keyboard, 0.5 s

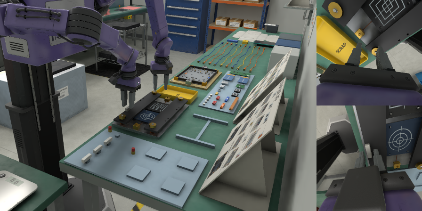R -107 533 1103, 0 100 0, 90 0 -44, 25. L 31 517 1272, 0 100 0, -98 0 -20, 40. Base. Camera 597, 2 44 90, 100 -4 0

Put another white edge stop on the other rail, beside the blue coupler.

R> a30 r9 s101 z6
